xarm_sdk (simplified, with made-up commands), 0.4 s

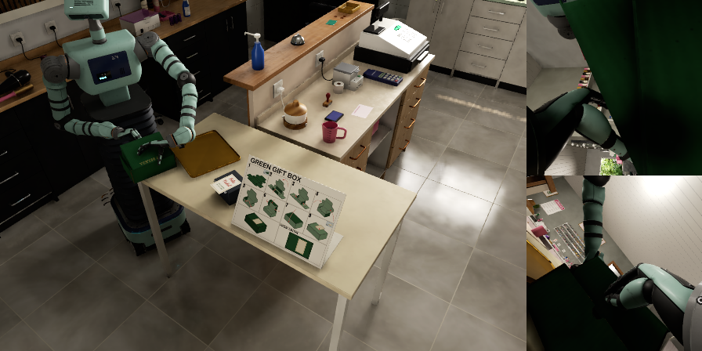R 384 -17 962, 77 33 -55, 43 36 83, 0, tips 12 38 104, 18 45 106, 3 41 104. L 512 -25 953, 29 -75 -60, 69 60 -42, 81, tips 13 11 103, 15 -88 104, 4 -90 105. Base. Camera 2054 -368 2113, -64 40 -65, 55 84 -2
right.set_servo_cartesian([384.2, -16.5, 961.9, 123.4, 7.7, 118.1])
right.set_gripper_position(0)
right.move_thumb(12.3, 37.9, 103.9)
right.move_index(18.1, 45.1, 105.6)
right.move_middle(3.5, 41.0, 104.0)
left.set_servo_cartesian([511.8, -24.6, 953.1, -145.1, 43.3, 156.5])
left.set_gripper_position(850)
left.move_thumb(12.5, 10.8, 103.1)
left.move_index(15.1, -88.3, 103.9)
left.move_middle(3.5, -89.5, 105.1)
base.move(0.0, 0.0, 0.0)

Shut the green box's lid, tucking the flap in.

right.set_servo_cartesian([381.4, -16.5, 961.4, 123.4, 7.6, 118.1])
right.move_thumb(12.7, 40.2, 102.8)
right.move_index(17.9, 42.7, 105.1)
right.move_middle(3.2, 42.8, 104.9)
left.set_servo_cartesian([510.7, -26.1, 948.4, -149.1, 44.9, 153.7])
left.set_gripper_position(743)
left.move_thumb(12.7, 10.2, 102.8)
left.move_index(19.1, -74.9, 107.3)
left.move_middle(3.6, -90.1, 104.9)
base.move(0.0, -0.1, 0.0)
